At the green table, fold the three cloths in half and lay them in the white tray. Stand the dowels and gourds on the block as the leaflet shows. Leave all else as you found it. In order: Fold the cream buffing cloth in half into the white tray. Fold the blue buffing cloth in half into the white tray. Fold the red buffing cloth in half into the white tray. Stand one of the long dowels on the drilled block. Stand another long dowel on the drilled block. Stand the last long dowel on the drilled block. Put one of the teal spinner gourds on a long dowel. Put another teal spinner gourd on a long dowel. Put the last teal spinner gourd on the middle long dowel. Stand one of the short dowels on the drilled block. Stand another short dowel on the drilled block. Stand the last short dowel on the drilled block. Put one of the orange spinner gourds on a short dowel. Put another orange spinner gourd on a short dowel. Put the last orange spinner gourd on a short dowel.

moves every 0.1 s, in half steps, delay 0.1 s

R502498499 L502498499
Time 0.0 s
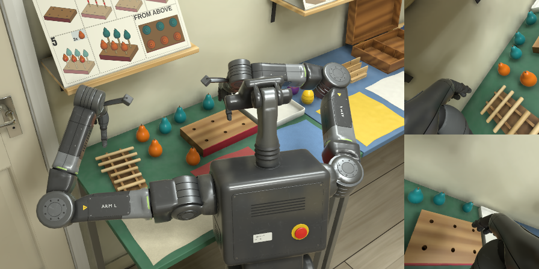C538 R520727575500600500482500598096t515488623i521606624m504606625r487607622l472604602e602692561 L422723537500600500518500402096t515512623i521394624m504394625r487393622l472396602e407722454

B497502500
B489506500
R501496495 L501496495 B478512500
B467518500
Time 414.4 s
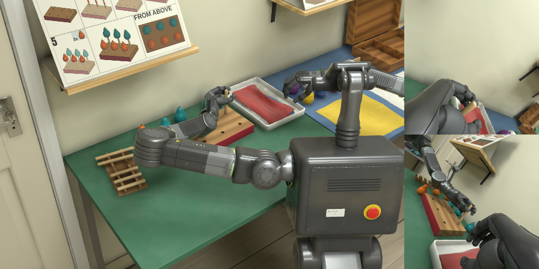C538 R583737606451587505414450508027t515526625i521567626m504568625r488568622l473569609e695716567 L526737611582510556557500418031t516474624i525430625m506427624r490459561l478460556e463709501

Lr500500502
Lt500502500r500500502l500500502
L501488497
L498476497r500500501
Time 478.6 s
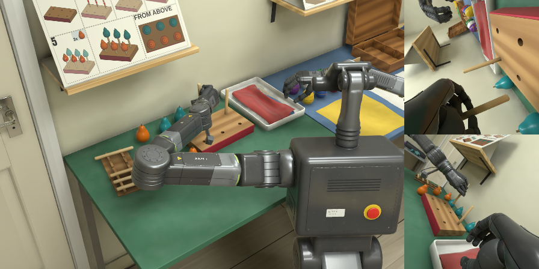C538 R583737606451587505414450508027t515526625i521567626m504568625r488568622l473569609e695716567 L498733598452533581416509447002t517466606i519444608m506455564r490459558l478459552e465706478

L531512510502512511500
L516504504
L506500499499502503500
hold
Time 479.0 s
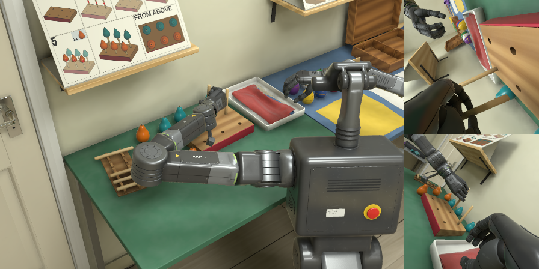C538 R583737606451587505414450508027t515526625i521567626m504568625r488568622l473569609e695716567 L504735601457529585411501455002t517466606i519444608m506455564r490459558l478459552e463709483

hold
L502498499
L502500499
L502502499502500499500
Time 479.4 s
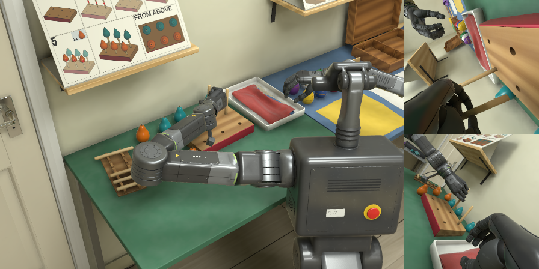C538 R583737606451587505414450508027t515526625i521567626m504568625r488568622l473569609e695716567 L504736601457529585411500454002t517466606i519444608m506455564r490459558l478459552e464709483

L504506500501500497500
L504510500502500496500
L504512500
L504514500502500496500
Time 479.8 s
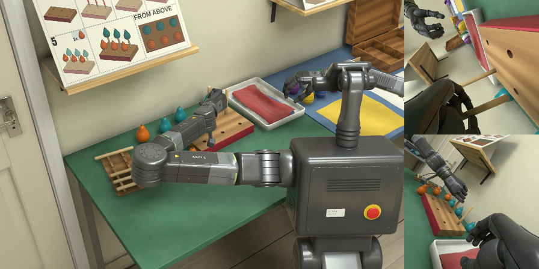C538 R583737606451587505414450508027t515526625i521567626m504568625r488568622l473569609e695716567 L505738601457529586411503454002t517466606i519444608m506455564r490459558l478459552e463711484

L504512500
L502508499
L502504499502500499500
hold
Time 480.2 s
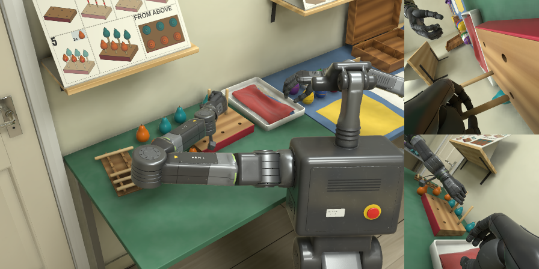C538 R583737606451587505414450508027t515526625i521567626m504568625r488568622l473569609e695716567 L505740601457529586411504454002t517466606i519444608m506455564r490459558l478459552e463713484

Lt501497498i500503499r500499499
hold
hold
L501498497
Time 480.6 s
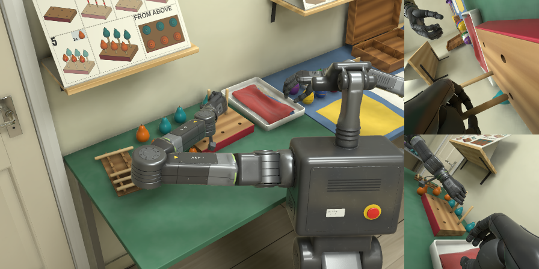C538 R583737606451587505414450508027t515526625i521567626m504568625r488568622l473569609e695716567 L505741602458529586411505454001t518466606i518443608m506455564r490458557l478459552e463713484

L500500496
L500502496
hold
L503502498
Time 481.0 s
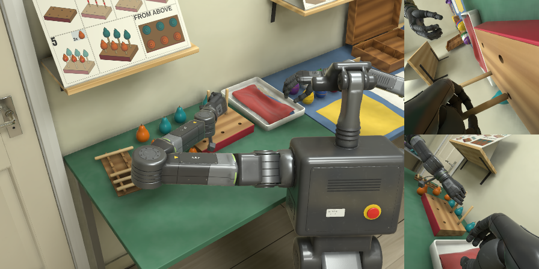C538 R583737606451587505414450508027t515526625i521567626m504568625r488568622l473569609e695716567 L505741601458529586411505454001t518466606i518443608m506455564r490458557l478459552e463713484

L503502498
L501502497
L501502497
L501504497t500498499i501504498
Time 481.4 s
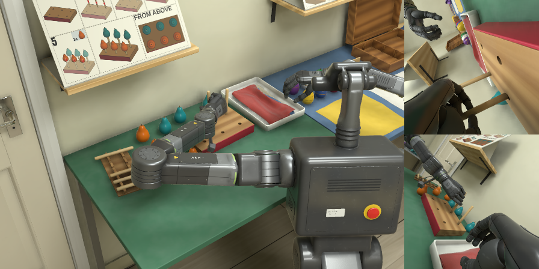C538 R583737606451587505414450508027t515526625i521567626m504568625r488568622l473569609e695716567 L505742601458528586411505455001t518466606i518443608m506455564r490458557l478459552e463713484

L502504499
L502504499
L502502499
hold
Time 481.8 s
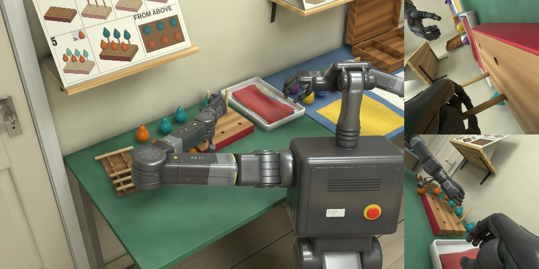C538 R583737606451587504414450508027t515526625i521567626m504568625r488568622l473569609e695716567 L505743601458529586411505454001t518466606i519443608m506455564r490458557l478459552e463713484

hold
hold
L502496499
L502494499
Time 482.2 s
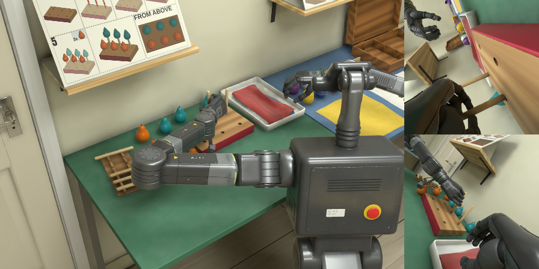C538 R583737606451587505414450508027t515526625i521567626m504568625r488568622l473569609e695716567 L505743601458529586411505455001t518466606i519443608m506455564r490458557l478459552e463714484

L502492499
hold
L502494496
hold
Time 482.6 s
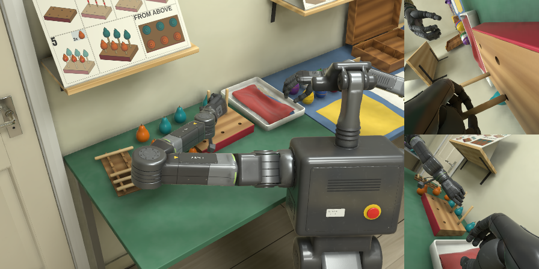C538 R583737606451587505414450508027t515526625i521567626m504568625r488568622l473569609e695716567 L505743601458529586411505454001t518466606i519443608m506455564r490458557l478459552e463713484

hold
hold
L502498499498500501500
L502498499499500503500
L502498499499500503500i501505497
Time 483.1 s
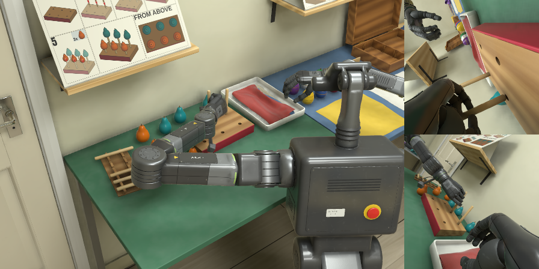C538 R583737606451587505414450508027t515526625i521567626m504568625r488568622l473569609e695716567 L505743601458529586411504454001t518466606i519443608m506455564r490458557l478459552e463713484

L502498499499500503500
L502498499498500504500
hold
hold
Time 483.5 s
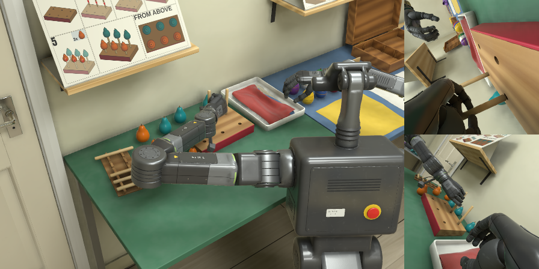C538 R583737606451587505414450508027t515526625i521567626m504568625r488568622l473569609e695716567 L505743601457529585411502454001t518466606i519443608m506455564r490458557l478459552e463713485

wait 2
L502498499
hold
L502500499
L501500497
L501500497
hold
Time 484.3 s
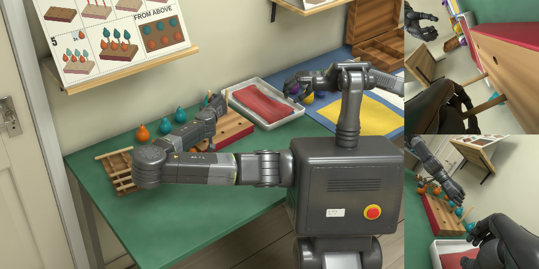C538 R583737606451587505414450508027t515526625i521567626m504568625r488568622l473569609e695716567 L505743601457529585411502454001t518466606i519443608m506455564r490458557l478459552e463713485

hold
L502498499
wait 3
L502500496
hold
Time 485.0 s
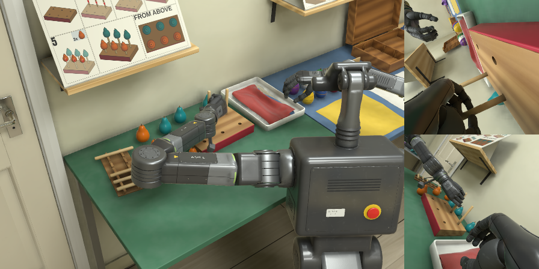C538 R583737606451587505414450508027t515526625i521567626m504568625r488568622l473569609e695716567 L505743602457529585411502454001t518466606i519443608m506455564r490458557l478459552e463713485

L502500499
L502500499
L502502499t499499500
L502502499
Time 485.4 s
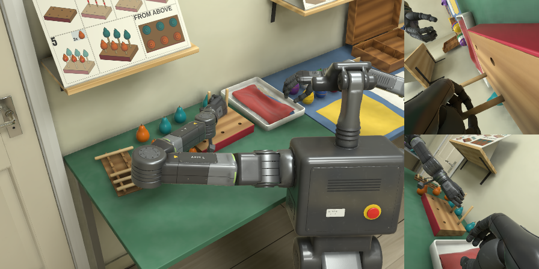C538 R583737606451587505414450508027t515526625i521567626m504568625r488568622l473569609e695716567 L505744601457529585411502454001t518466606i519444608m506455564r490458557l478459552e463714485

hold
hold
hold
L502502496
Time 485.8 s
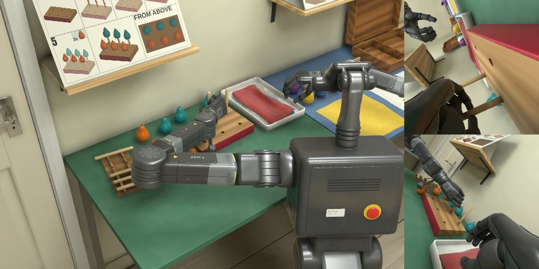C538 R583737606451587505414450508027t515526625i521567626m504568625r488568622l473569609e695716567 L505745602457529585411502454002t517466607i519444608m506455564r490458557l478459552e463714485

L502506496
L502508496
L501508497
L501510497
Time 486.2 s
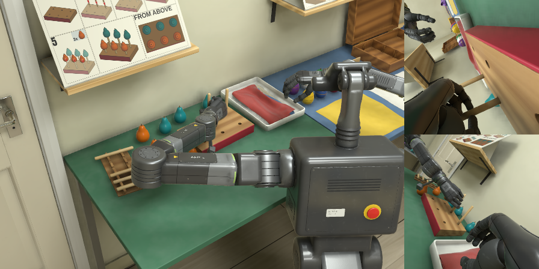C538 R583737606451587505414450508027t515526625i521567626m504568625r488568622l473569609e695716567 L505746601457529585411502454002t517466607i519444608m506455564r490458557l478459552e463714486

L501510497
L502508499
L502506499
L502504499
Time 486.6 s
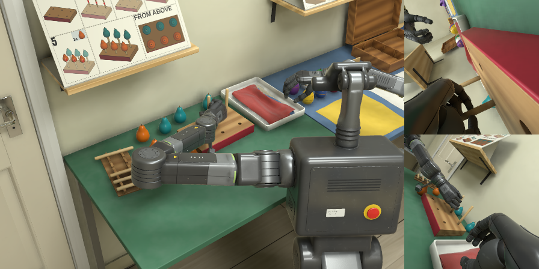C538 R583737606451587505414450508027t515526625i521567626m504568625r488568622l473569609e695716567 L505749601457529585411502454002t517466607i519444608m506455564r490458557l478459552e462715486

L501504497
hold
Lt501497499
hold
hold
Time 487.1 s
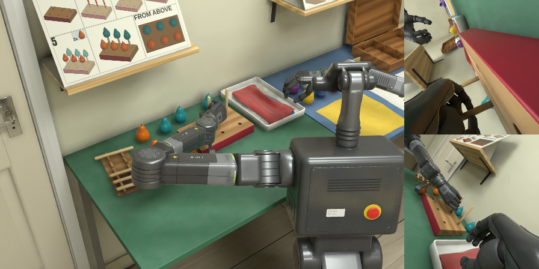C538 R583737606451587505414450508027t515526625i521567626m504568625r488568622l473569609e695716567 L505750601457529585411502454002t517466607i519444608m506455564r490458557l478459552e462715486

Lt500499499i500502499
Lt499500500i500501500
Lt500501500i500499500
Lt500502500i500498500
Lt500503500
Lt500503500i500497500
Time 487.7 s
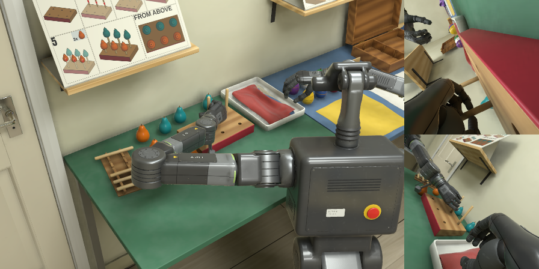C538 R583737606451587504414450508027t515526625i521567626m504568625r488568622l473569609e695716567 L505750601457529585411502454004t517468607i519442608m506455564r490458557l478459552e462715486

Lt500506500i499492499m500501504r500501502l500501502
L503496498t501504500i499492500m500500506r500501504l500502503
Lt501502500m500500506l500501502
Lm500500506l501502503
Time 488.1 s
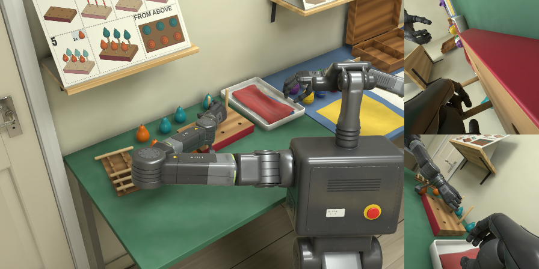C538 R583737606451587505414450508027t515526625i521567626m504568625r488568622l473569609e695716567 L505750601457529585411502454013t517473607i518434608m506456569r490459560l478460555e462715486

Lr500500502l501501503
Lr500500502l501501503
Lm500500501r500500502
Lm500500501r500500502l500500502
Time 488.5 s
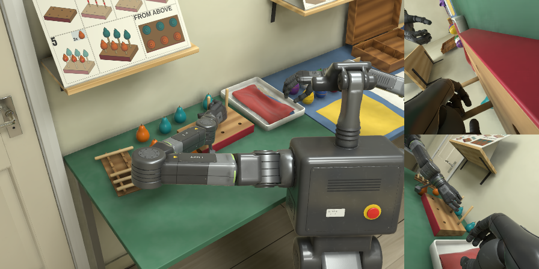C538 R583737606451587505414450508027t515526625i521567626m504568625r488568622l473569609e695716567 L505750601457529585411502454013t518473607i518433608m506456573r490459563l479461558e462715486

Lr500500502
L502496496t500499499i500501499r500501502
L510492485i500501500
L515482470t500499500r500501501
L515466459498498497500
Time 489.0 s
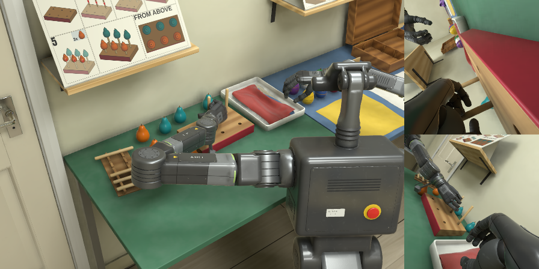C538 R583737606451587505414450508027t515526625i521567626m504568625r488568622l473569609e695716567 L505750600457529585411502454012t518472606i518434608m506456574r490460565l478461559e462715486

L507448457498494492500
L495438459497492488500
L485436465495490484500
L473450469494488482500
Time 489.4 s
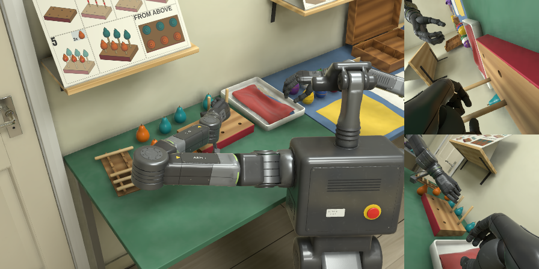C538 R583737606450587505414450508027t515526625i521567626m504568625r488568622l473569609e695716567 L507741592456533583413506451012t518472607i518434608m506456574r490460566l478461559e465707477

L470468471494486478500
L465484476493484476500
L466492478493482476500
L467494480493482476500
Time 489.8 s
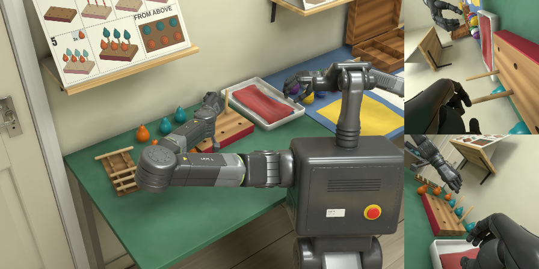C538 R583737606450587505414450508027t515526625i521567626m504568625r488568622l473569609e695716567 L500734586453543577420516443012t518472607i518434608m506456574r490460566l478461559e470699467

L466494481493484476500
L467494482493484476500
L467496482493484476500
L468496484493484476500
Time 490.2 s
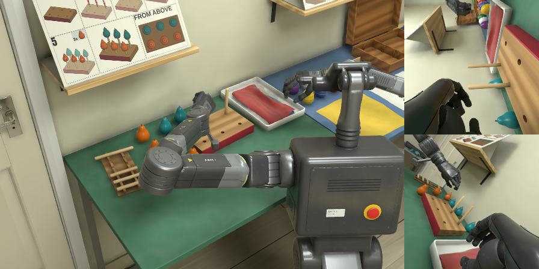C538 R583737606451587505414450508027t515526625i521567626m504568625r488568622l473569609e695716567 L493734582453555569431526433012t518472607i518434608m506456574r490460566l478461559e474695461

L463496484491484477500
L465496483491484477500
L465496483493482476500
L463496484493482476500
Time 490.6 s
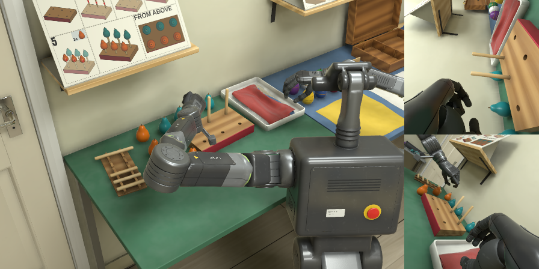C538 R583737606451587505414450508027t515526625i521567626m504568625r488568622l473569609e695716567 L485734579456566561444533424012t518472607i518434608m506456574r490460566l478461559e478689457

L461498484493484476500
L461498484493484476500
L461496484493484476500
L459496485493484476500
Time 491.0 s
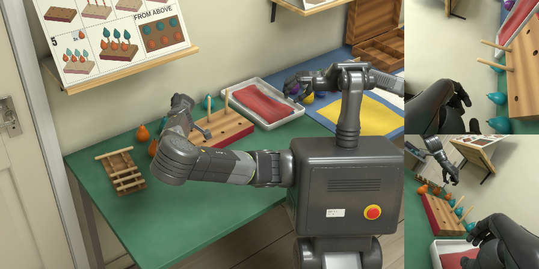C538 R583737606451587505414450508027t515526625i521567626m504568625r488568622l473569609e695716567 L478735575462576552460537416012t518472607i518434608m506456574r490460566l478461559e483681457

L458498483491484477500
L457500481491482477500
L454498480493482476500
L450500481493484476500
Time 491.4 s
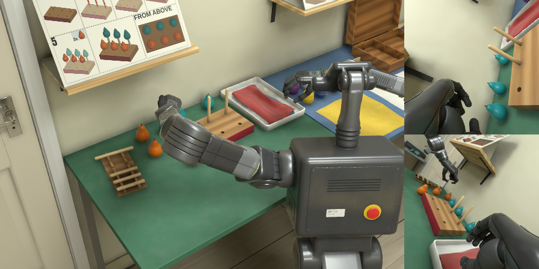C538 R583737606451587505414450508027t515526625i521567626m504568625r488568622l473569609e695716567 L469735572470585543477538410012t518472607i518434608m506456574r490460566l478461559e491668461

L448502482493484476500e521460548
L445506481493484476500e508476542
L442506480493484476500e499486538
L440508479493484476500e491494537
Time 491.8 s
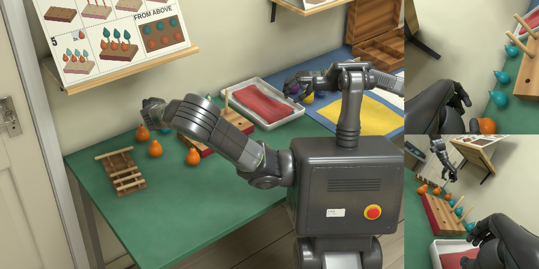C538 R583737606451587505414450508027t515526625i521567626m504568625r488568622l473569609e695716567 L458736568481591536494536407012t518472607i518434608m506456574r490460566l478461559e496660470

L441512481493484476500e484504532
L439516482491482477500e479508535
L439516482491482477500e478508542
L442516483494484478500e479508547
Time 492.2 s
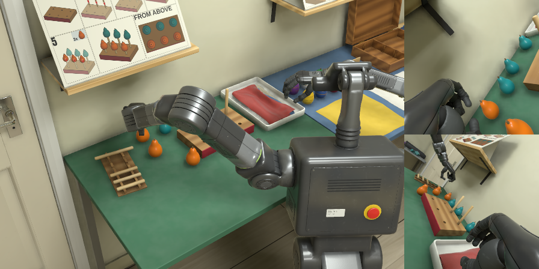C538 R583737606451587505414450508027t515526625i521567626m504568625r488568622l473569609e695716567 L446739564493595530511530405012t518472607i518434608m506456574r490460566l478461559e493660478

L442520483494484478500e476514551
L443522485493482476500
L446524487493484476500
L449528488494484478500
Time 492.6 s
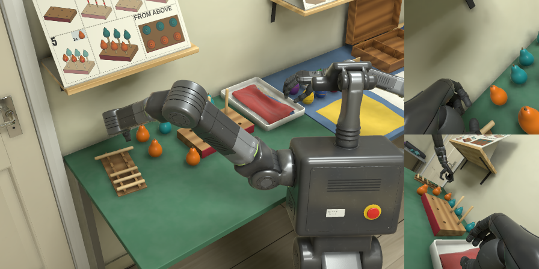C538 R583737606451587505414450508027t515526625i521567626m504568625r488568622l473569609e695716567 L434744561507597525527522406012t518472607i518434608m506456574r490460566l478461559e488663488

L452536489493484481500
L457548490494488482500
L464556493495490487500
L474550494498494492500
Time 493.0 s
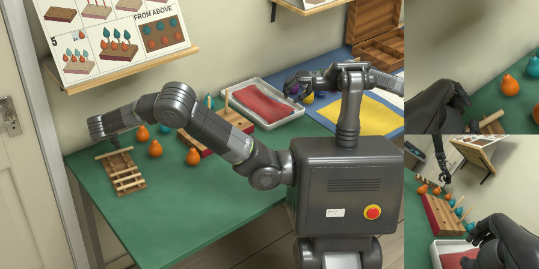C538 R583737606451587505414450508027t515526625i521567626m504568625r488568622l473569609e695716567 L424752559519596522539513409012t518472607i518434608m506456574r490460566l478461559e481670496

L485534497500496496500
L494516497
L499502498500498500500
hold
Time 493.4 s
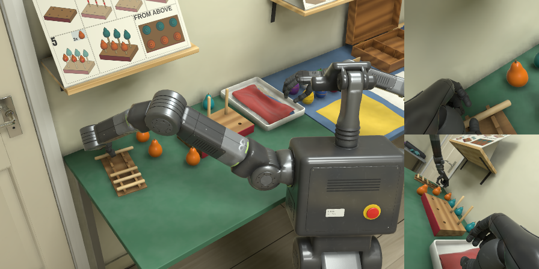C538 R583737606451587505414450508027t515526625i521567626m504568625r488568622l473569609e695716567 L420760558523595522543510410012t518472607i518434608m506456574r490460566l478461559e476677498

hold
hold
L503500498
L503504498
